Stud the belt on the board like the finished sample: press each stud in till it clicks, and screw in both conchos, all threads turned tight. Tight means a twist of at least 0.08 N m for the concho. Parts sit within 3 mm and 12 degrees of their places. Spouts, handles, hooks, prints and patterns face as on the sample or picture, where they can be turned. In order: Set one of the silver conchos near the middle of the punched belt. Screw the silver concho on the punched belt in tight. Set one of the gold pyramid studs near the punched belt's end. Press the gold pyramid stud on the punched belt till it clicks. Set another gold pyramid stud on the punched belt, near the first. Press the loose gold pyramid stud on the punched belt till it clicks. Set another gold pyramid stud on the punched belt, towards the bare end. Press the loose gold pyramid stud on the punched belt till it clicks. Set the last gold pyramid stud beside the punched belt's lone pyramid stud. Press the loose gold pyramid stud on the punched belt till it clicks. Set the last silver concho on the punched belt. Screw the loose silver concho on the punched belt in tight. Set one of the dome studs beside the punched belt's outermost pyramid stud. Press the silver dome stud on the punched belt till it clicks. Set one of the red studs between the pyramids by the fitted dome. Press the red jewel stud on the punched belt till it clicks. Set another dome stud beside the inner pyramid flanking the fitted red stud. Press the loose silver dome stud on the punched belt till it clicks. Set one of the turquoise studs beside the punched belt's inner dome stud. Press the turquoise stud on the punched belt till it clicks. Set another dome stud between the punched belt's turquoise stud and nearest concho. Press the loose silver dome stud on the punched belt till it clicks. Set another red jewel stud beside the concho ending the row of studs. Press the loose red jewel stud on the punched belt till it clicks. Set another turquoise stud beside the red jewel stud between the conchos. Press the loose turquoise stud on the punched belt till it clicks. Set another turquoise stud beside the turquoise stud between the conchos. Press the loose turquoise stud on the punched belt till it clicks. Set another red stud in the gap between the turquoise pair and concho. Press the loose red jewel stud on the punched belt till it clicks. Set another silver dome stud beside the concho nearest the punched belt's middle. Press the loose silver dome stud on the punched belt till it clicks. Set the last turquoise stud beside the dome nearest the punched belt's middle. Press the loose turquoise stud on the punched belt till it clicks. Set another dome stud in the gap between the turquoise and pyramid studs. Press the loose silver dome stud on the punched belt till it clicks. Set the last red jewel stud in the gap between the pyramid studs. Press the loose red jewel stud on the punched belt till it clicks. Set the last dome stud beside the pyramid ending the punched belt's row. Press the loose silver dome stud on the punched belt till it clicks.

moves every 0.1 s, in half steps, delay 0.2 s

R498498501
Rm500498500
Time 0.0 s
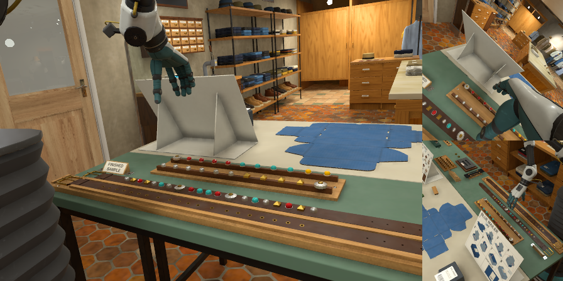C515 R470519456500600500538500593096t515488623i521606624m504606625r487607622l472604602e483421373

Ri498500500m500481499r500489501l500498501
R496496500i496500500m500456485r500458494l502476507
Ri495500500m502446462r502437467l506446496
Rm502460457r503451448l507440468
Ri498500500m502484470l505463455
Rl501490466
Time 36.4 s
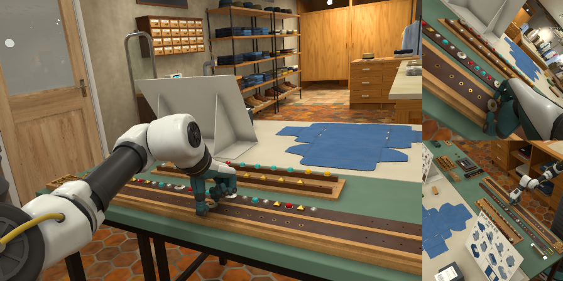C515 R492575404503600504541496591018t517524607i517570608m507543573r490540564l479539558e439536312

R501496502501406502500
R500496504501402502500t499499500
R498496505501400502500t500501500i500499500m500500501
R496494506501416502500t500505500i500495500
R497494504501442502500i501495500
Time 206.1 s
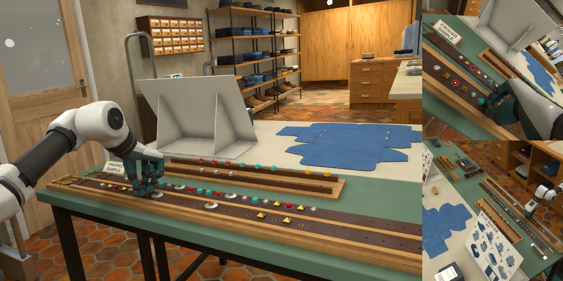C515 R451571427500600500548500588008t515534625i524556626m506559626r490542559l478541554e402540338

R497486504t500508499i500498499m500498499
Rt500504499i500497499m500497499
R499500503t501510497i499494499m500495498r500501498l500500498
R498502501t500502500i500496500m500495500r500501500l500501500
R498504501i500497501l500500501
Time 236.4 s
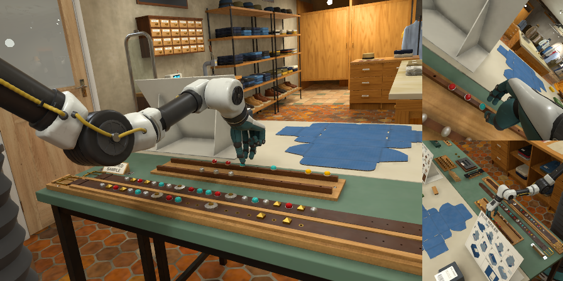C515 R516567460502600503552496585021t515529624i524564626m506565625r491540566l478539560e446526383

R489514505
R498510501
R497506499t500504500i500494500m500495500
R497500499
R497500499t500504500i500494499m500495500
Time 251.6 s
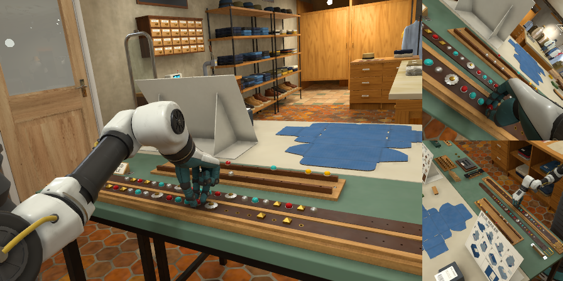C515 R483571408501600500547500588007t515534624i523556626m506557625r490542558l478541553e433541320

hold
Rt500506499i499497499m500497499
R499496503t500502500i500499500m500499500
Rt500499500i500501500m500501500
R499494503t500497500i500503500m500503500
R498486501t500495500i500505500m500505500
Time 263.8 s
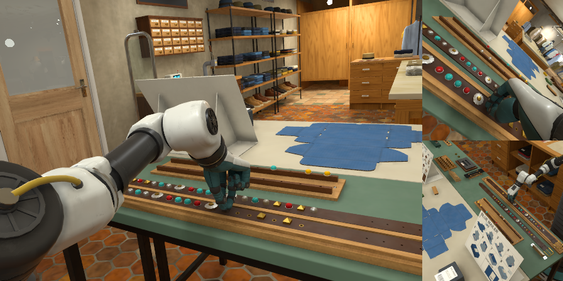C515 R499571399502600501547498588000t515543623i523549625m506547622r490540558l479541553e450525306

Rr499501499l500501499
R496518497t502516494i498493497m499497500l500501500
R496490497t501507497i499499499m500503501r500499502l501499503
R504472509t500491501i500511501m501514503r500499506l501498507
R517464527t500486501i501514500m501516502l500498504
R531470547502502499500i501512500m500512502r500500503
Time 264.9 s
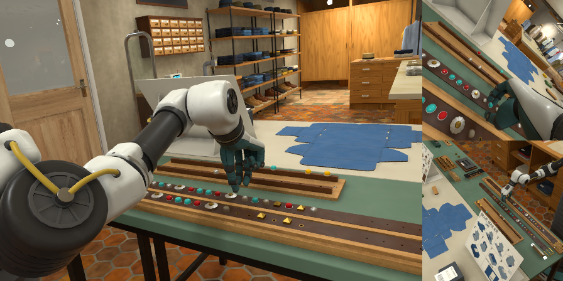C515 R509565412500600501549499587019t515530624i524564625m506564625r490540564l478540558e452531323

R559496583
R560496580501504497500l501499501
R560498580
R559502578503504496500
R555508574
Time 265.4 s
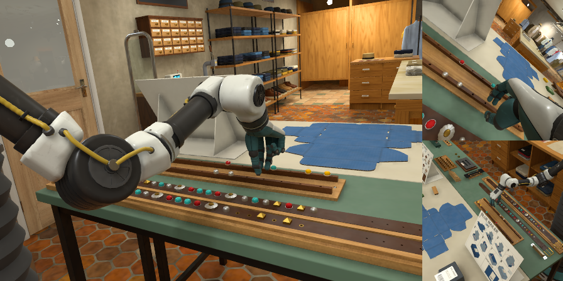C515 R524565433500600502550498587020t515529624i524564625m506564625r490540566l479539559e454532355

R548510564
R533508542501502497500
R517502516
hold
R498496496
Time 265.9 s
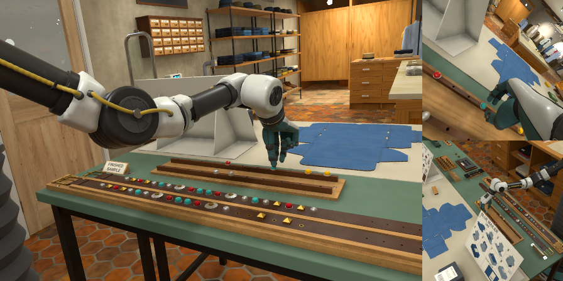C515 R536567448501600502551497586020t515529624i524564625m506564625r490540566l479539560e458517379

hold
R496498500
R486504507
R479510512
R480514509
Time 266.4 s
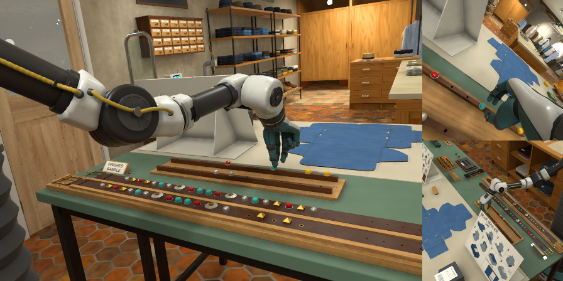C515 R536567448502600503551497586020t515529624i524564625m506564625r490540566l479539560e458517380

R490512502
R495510498
R497504499t500504500i500496500m500495500
R497502499
Rt500504500i500495500m500495500
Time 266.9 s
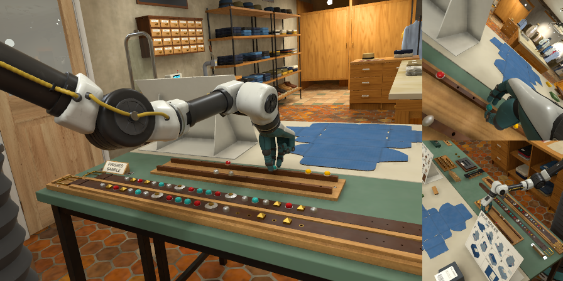C515 R533571450502600503552497586019t515529624i524564625m506564625r490540566l479539560e457518381

Rt500504500i500495500m500495500
Rt500502500i500495500m500495500
Rt500499500i500495500m500499500
Rt500504499i500499500m500498499
Rt500509498i499499499m500497498r500500497l500501498
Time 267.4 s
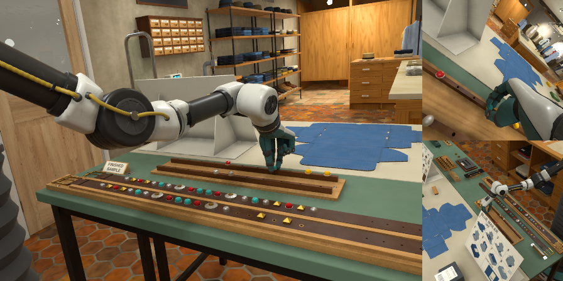C515 R533572450502600503552497586009t515533625i524557626m506557626r490540566l479539560e457518381

Rt500508498l500500497
R497488499i499498499r500500497
R496478497i500497499r500500497l500500498
R496468495m500496499l500501498
R491466491r500501498
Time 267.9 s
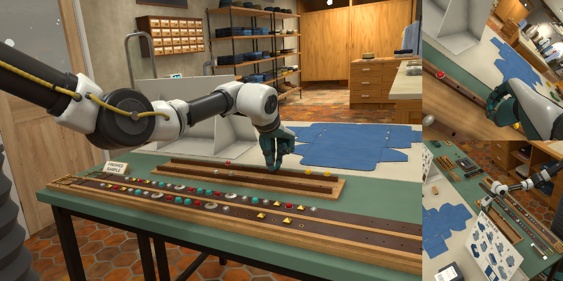C515 R533571450502600503552497586008t515534624i524557626m506557625r490540563l479539557e457518381

R484470475r500501498l500501498
R475480452
R465488426i499496499m499495498r500501498
R457490410498498501500t501507498l500500499
R454494402t501508498r500501498l500501499
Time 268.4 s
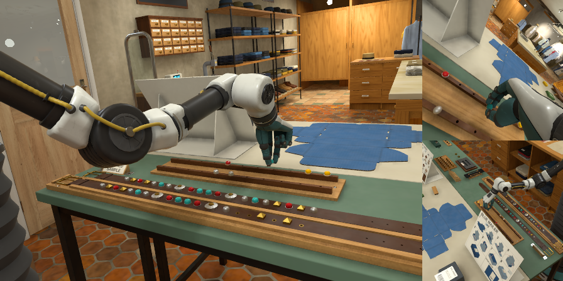C515 R530565443502600503552497586008t515534624i524557625m507557626r490541560l478540554e456524374

R453496401498496501500
R451498402l500501499
R452496403499498503500
R451498402499498503500
R454500402499498503500
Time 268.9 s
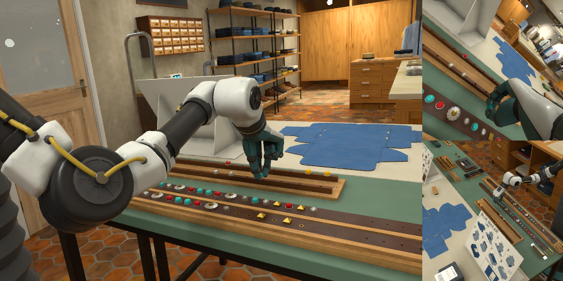C515 R519565420502600502550497587007t516534624i524557626m506556626r490542558l478542553e454533344

R455504411
R461508423499498503500
R470510441496496502500
R479508461
R489504481
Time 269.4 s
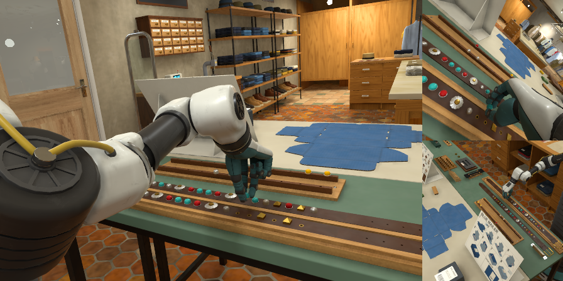C515 R509566398501600501549499587007t516534624i524557626m506556626r490542558l478542552e458520308

hold
R498498501501500502500
hold
hold
hold
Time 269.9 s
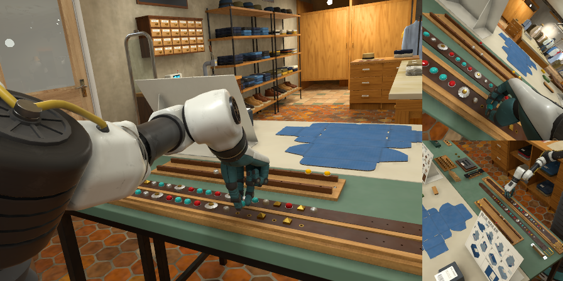C515 R507567394500600500548500588007t516534624i524557626m506556626r490542558l478542552e460511300

R488506508
R480512514
R482516513
R492512506
R497510504
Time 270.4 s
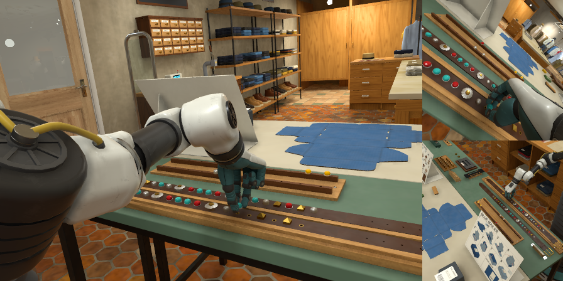C515 R505569395500600500548500588007t516534624i524557626m506556626r490542558l478542552e458514302

R499506503
hold
R498500501
hold
hold
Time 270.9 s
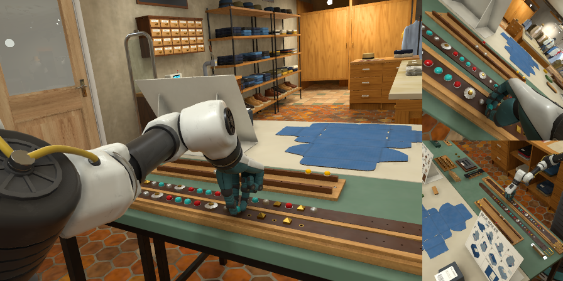C515 R504571396500600500548500588007t516535624i524557626m506556626r490542558l478542552e455519303

Rt500507498
R500502500
hold
hold
hold
R498496501
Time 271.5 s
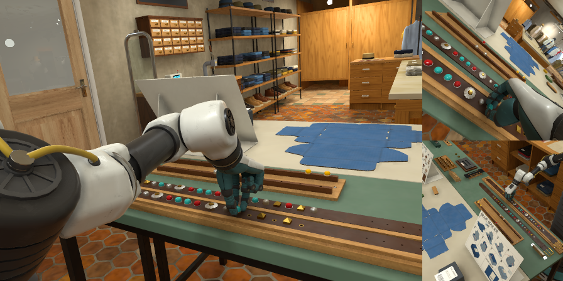C515 R505571396500600500548500588007t516534624i524557626m506556626r490542558l478542552e455519303

R498492501
R498490501
hold
R498496501
R498502501
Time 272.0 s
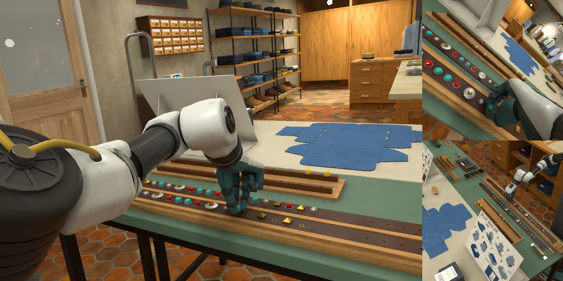C515 R505570395500600500548500588007t516534624i524557626m506556626r490542558l478542552e456518303

R498504501
R499504503
hold
hold
hold
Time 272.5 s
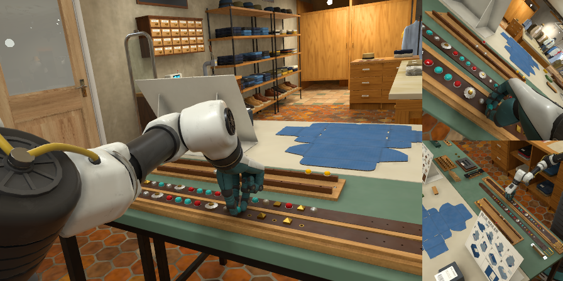C515 R505571395500600500548500588007t516534624i524557626m506556626r490542558l478542552e455518303

R498500501
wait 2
Rt500504499i499498499m500498499
R498498501t500499500i500499500m500499500
Rt500498500i500502500m500502500
R498494501t500496500i500504500m500504500
R498486501t500495500i500507500m500508500r500500502l500500501
R498478501t499500500i500495500m500500499r500498508l501497507
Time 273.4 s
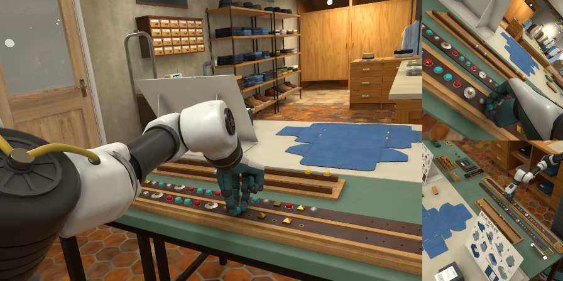C515 R505571395500600500548500588009t516533625i524557626m506557626r490542558l478542552e455518303

R496480502t499501500i500494500m500499500r500498508
R496486502i499493500m500499500
R496494502t500502500i499496500m501500500
R496498502t501509498i499496498m500496498r500500499l500501500
R496502502t500505500i500496499m500495500r499500500
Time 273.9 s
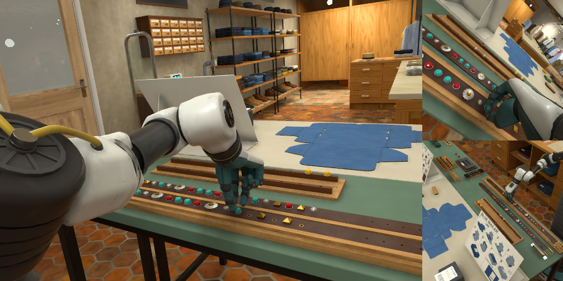C515 R504568395500600500548500588011t515532624i524555626m506560626r490540566l479539559e458515302

R498504501t500504500m500496500
R498510501t500502501m500496501r500500501l500500501
R498514501t500503500m500495500
R497520499t500504500
R496528497498500501500t500503499i500499500m500500501
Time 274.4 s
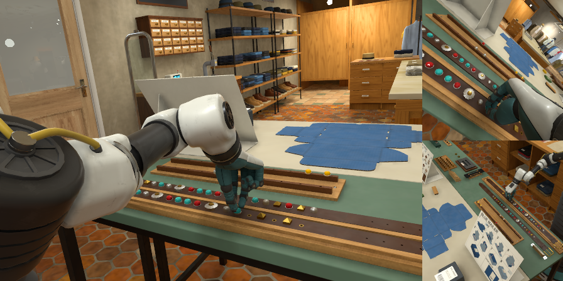C515 R504569395500600500548500588000t515538624i524551625m506555625r490540566l479539559e457516302

R495536494t501511496i499494498m500497499r500500498l501500498
R494540492t502519493i498491497m500494498r500500497
R494540492t502521492i497491497m500493498r500500497l501500497
R494540492i497493497r500500497
Rr500500497l500500497
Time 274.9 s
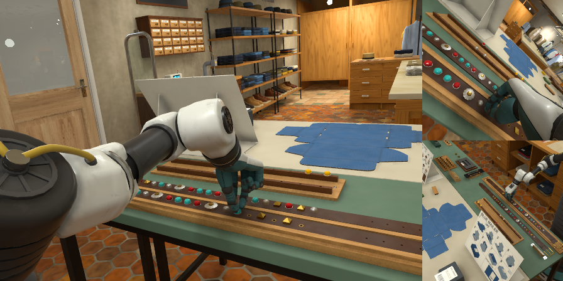C515 R505570396503600502547497588000t515540624i524548625m506552623r490540564l479539558e455519303

Rr500500497
hold
R494524492t502518493i499496498m499494499l500500499
R494496492t501510497i500502500m499499501r500500502l500500501
R492478506t501495500i501508500m500508502r500499503l500500504
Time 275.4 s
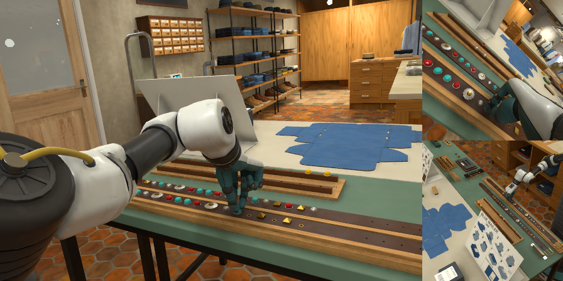C515 R505570396503600501547497588000t515540624i522546624m507552623r490540560l479539555e455519304

R490468529t501490501i502516502m500510502r500501505
R488468563502502499500i501512501l500500503
R485478589502504499500i501509500r500500502
R484488607r500500501
R485494613502502499500
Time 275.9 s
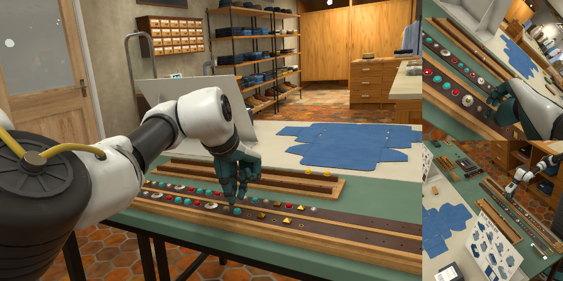C515 R504566400500600500548499588013t515533625i524560626m506561626r490540565l479539559e455522308

R487498612501502497500
R486500611
R484498610501502497500
R483502608
R485506598502504499500
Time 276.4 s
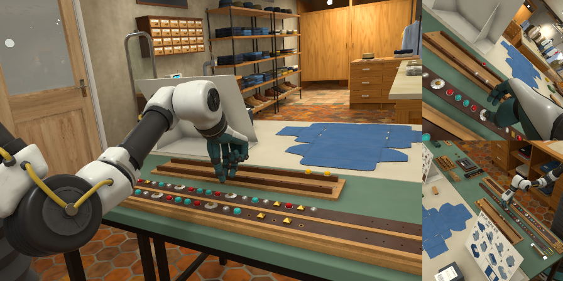C515 R500565427501600501550498587016t515531625i524563625m506562626r490540566l478539559e441541346

R488510586
R491510560
R494504529501502497500
hold
hold
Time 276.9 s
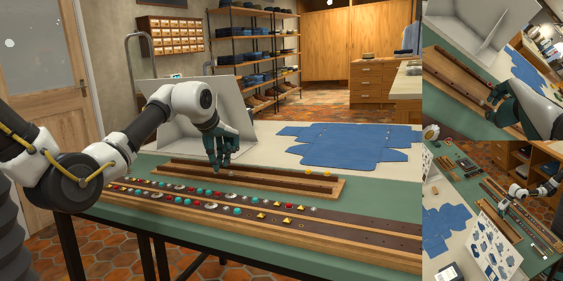C515 R497567450501600502551498586016t515531625i524563625m506563626r490540566l478539559e433539371

hold
hold
hold
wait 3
R486502504
R478510510
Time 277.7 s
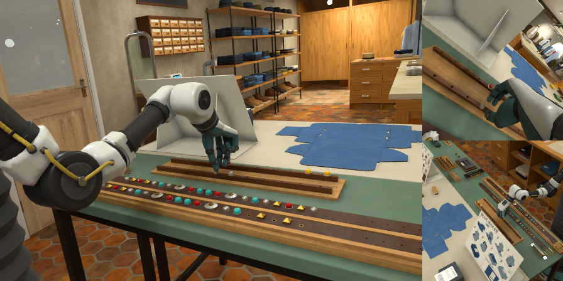C515 R497567451502600502552497585016t515531625i524563625m506562626r490540566l478539559e432539372

R479514512
R489514505
R497510499
R499508498t500507499i500496500m500494499
R499504498
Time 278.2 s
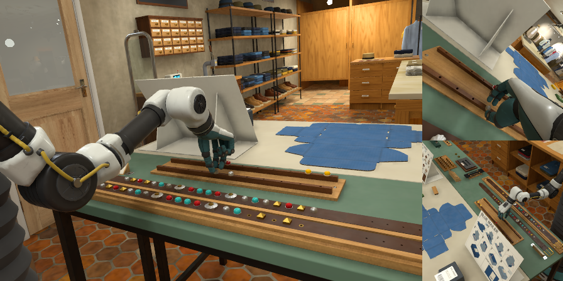C515 R494570453502600502552497585016t515531625i524563625m506562626r490540566l478539559e430540373

Rt500506500i500495500m500494500
Rt500499500i500495500m500496500
Ri500495500m500501500
Rt500502499i499499499m500499499
Rt501508498i499500499m500497499r500500499
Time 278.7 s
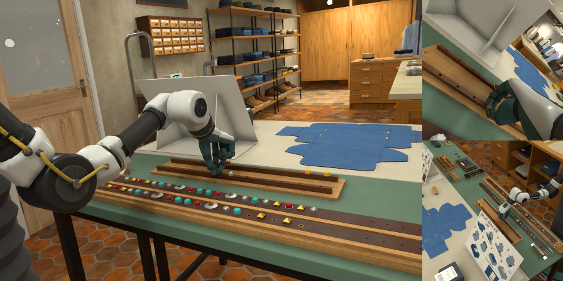C515 R495571452502600503552497585006t515536625i524558626m506557626r490540566l478539559e430540373

R497498499r500500497l500500497
R497496499t501506499i500498500
R497488499r500500497
R497478499i499497499r500501498l501501498
R499470498r500501498
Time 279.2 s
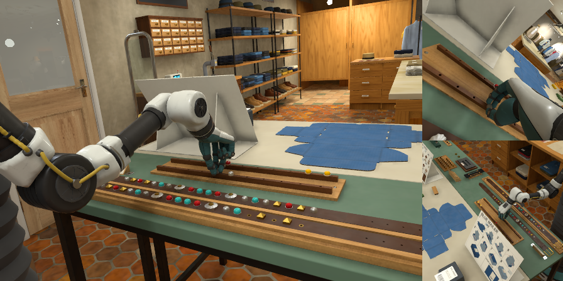C515 R495571452502600503552497585005t515537624i524558625m506556626r490540563l478539557e430540373

R500468491m500497498r499501498l500501498
R504472471500498500500t500506498
R513478447i500497499r500501498
R521488419
R528490400499498503500
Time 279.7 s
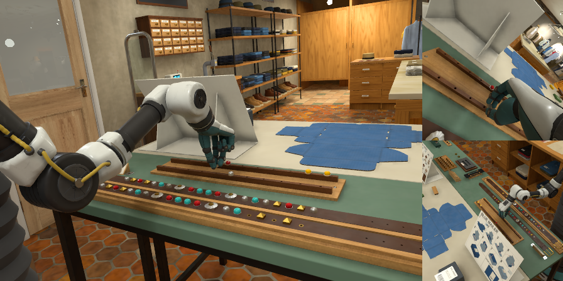C515 R495566450502600503552497586005t515537625i523558625m506556625r490541560l478541554e431540372

R527494390
R530494391498496501500m500496499l500500499
R529498389t500506498
R530498391r499500499
R528498391498498501500t499507498
